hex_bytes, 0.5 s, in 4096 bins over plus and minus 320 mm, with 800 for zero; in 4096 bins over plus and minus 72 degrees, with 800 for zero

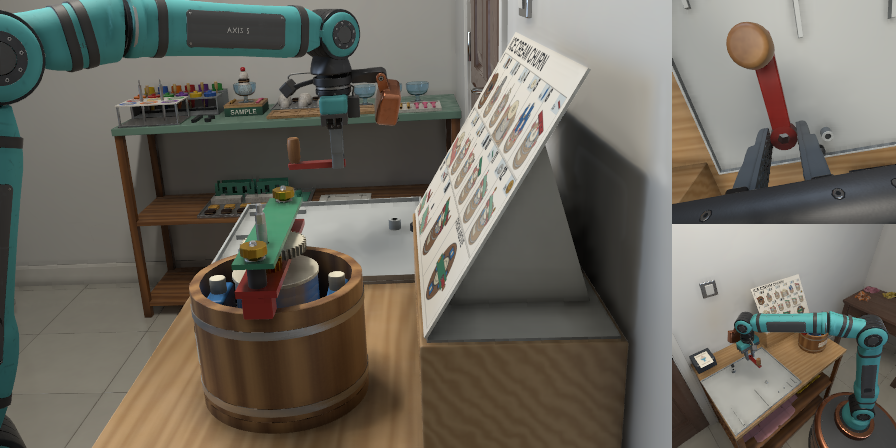R -17 314 1303, 0 100 0, 3 0 100, 26. Camera 1284, -2 32 95, 100 7 0

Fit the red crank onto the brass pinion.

8894E17027FE7FF5CBFFC
